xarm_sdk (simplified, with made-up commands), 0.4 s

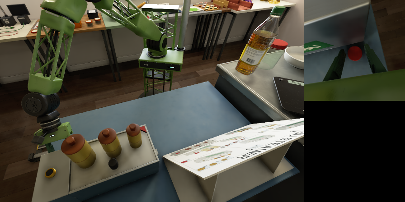R 1010 -221 931, 48 29 -83, 52 -86 0, 53. Base. Camera 1161 184 1508, -68 -14 -72, -20 98 -1
arm.set_servo_cartesian([1009.9, -221.0, 931.3, 180.0, -34.3, 31.1])
arm.set_gripper_position(435)
base.move(0.0, 0.0, 0.0)

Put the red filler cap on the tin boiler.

arm.set_servo_cartesian([1010.9, -220.9, 931.3, 180.0, -34.3, 31.1])
arm.set_gripper_position(271)
base.move(0.0, -0.2, 0.0)
